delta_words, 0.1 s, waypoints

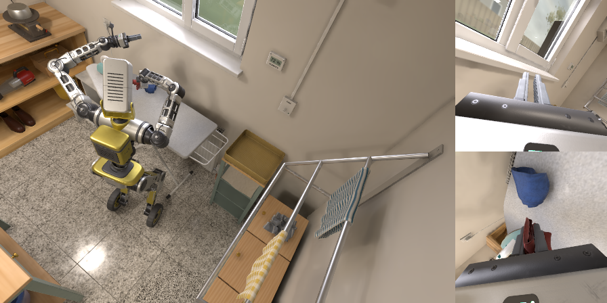R -400 1213 1395, -30 81 51, 20 57 -80, 13. L -388 879 1429, 92 -19 35, 29 -26 -92, 12. Base. Camera 2195, 14 80 58, 98 -18 0

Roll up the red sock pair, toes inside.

R left 42 down 27 away 14 tipaway 4 ccw 1 tipright 7 close 6 L right 0 tipaway 0 B500500500
